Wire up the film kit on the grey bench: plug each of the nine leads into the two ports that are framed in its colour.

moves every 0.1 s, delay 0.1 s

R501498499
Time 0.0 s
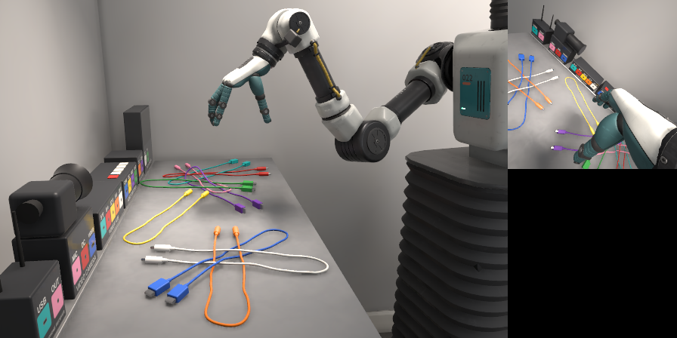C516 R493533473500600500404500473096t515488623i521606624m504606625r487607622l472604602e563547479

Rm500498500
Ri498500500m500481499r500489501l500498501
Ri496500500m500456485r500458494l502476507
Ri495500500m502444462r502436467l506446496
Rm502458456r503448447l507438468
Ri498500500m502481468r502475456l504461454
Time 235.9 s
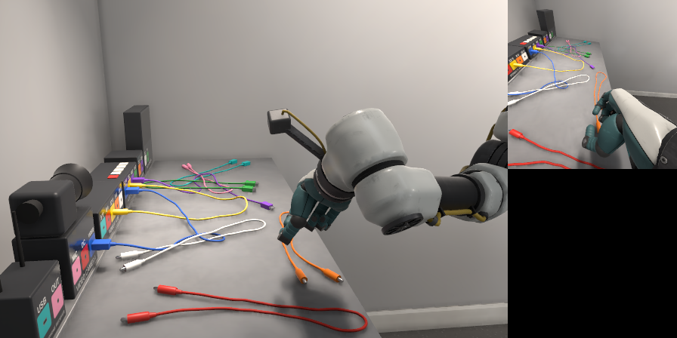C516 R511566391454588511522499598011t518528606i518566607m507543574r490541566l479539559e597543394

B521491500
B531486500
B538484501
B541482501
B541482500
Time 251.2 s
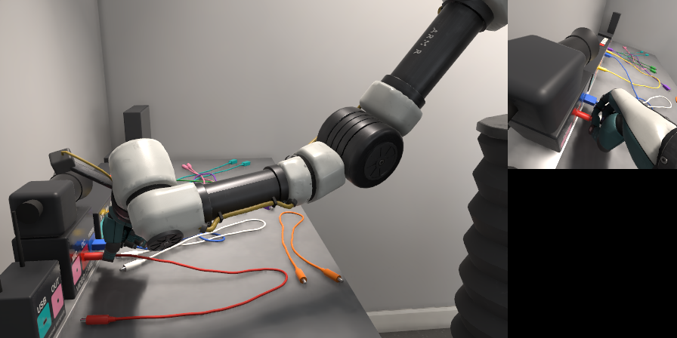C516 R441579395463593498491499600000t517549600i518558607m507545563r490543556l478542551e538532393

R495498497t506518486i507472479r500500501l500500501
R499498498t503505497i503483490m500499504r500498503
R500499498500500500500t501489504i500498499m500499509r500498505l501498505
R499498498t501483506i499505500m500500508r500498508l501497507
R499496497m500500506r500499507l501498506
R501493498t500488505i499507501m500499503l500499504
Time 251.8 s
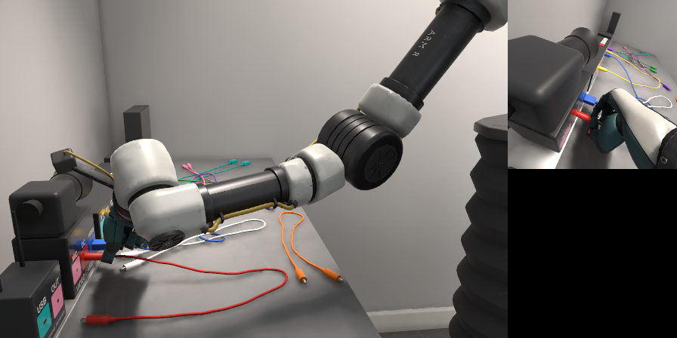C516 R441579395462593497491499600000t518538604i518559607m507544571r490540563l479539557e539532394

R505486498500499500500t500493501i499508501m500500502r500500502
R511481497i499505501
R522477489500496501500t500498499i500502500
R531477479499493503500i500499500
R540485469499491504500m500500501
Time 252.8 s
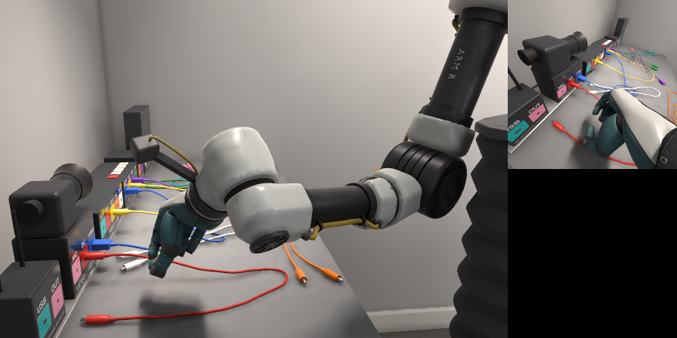C516 R467574373456589486469500595012t518528606i517566608m507544575r490540566l478539559e568545392

R506511494
hold
hold
hold
R498491499500502500500
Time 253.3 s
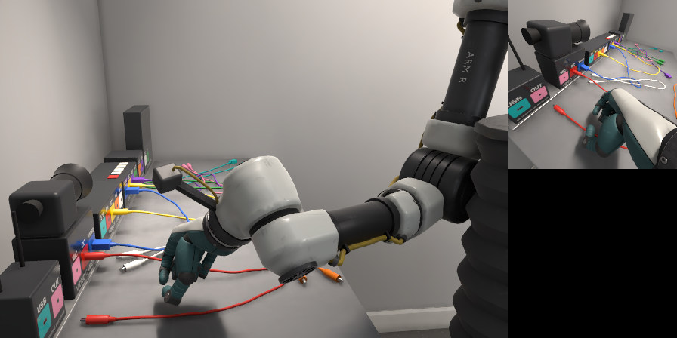C516 R469579371456588484467501594012t518528606i517566608m507544575r490540566l478539559e570545391

R493484498500505500500
R486480495501509500500
R481482493501513500500
R479496492500514500500
R481512493500513500500
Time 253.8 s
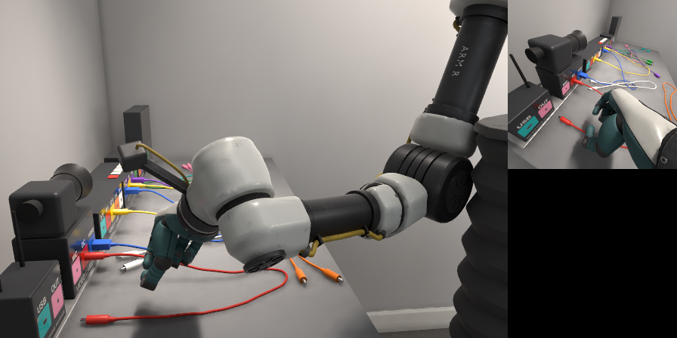C516 R461572369454588492484500599012t518528606i517566608m507544575r490540566l478539559e558541383

R486517495500510500500
R492513497500506500500
R498506499
hold
hold
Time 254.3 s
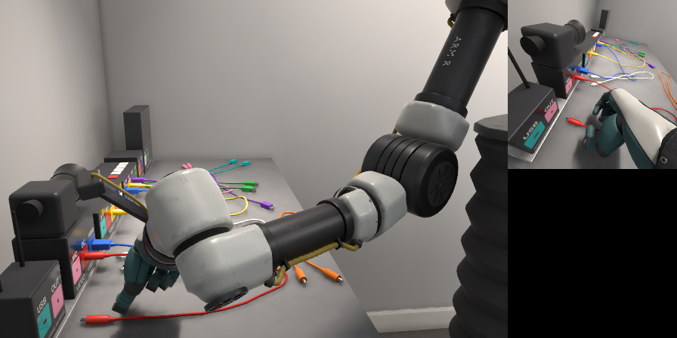C516 R456579368453588498495500600012t518528606i517566608m507544575r490540566l478539559e553538378

hold
R495502499t500498500i500502500
R488506499
R482511498500501501500
R480514498
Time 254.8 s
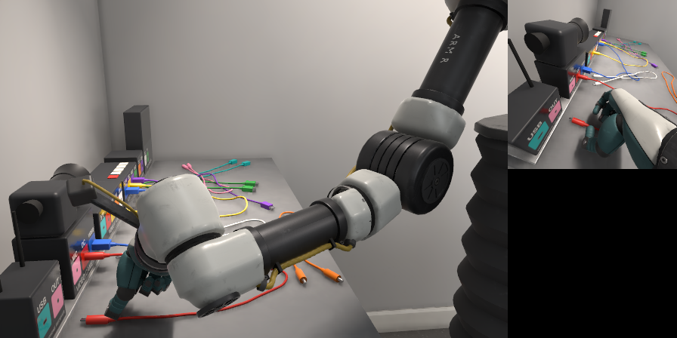C516 R452582368453588498495500600014t518526606i517568608m507544575r490540566l478539559e548535376

R485515499
R493514500
R498510500
R500505500t500505500i501495500
hold
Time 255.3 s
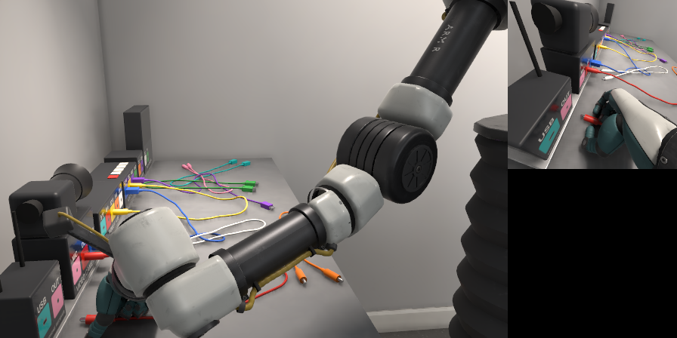C516 R447589367453588498496500600014t518527606i518567608m507544575r490540566l478539559e543531374

Ri500495500
Ri500495500
Ri500495500
Rt500501500i501495500
Rt500503500i501495500
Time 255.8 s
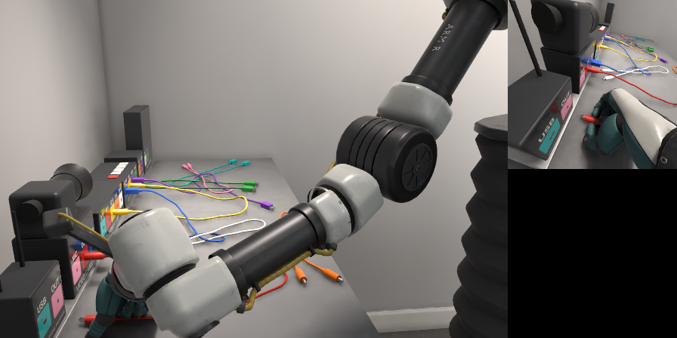C516 R447589367453588498495500600005t518532606i518559608m507544575r490540566l478539559e543531374

Rt500504500i501495500
Rt500501500i499500500
Rt501513494i502488493m500499498r500500499l501500499
Rt503525484i505478483m500500497r500500497l501501497
Rt504532476i507472475
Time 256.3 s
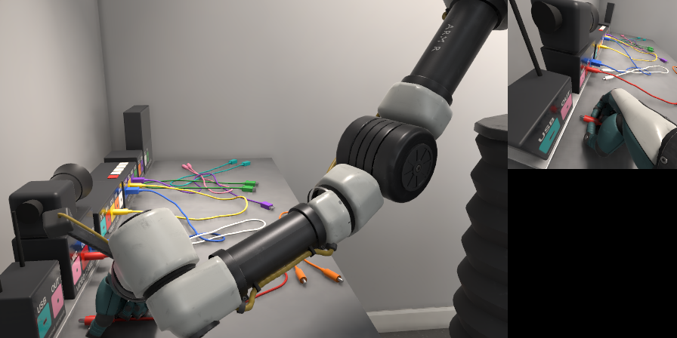C516 R447589367453588498495500600000t518534606i519556607m507544573r490540565l479539558e543531374

Rt504529479i506474479m500500497r500500497
R502499500t504531475i507472475m500500497r500500497l501500498
R502499500m500500497l501500498
R501497500m500500497r500500497l500500498
R501495500m500500497r500501497l500500498
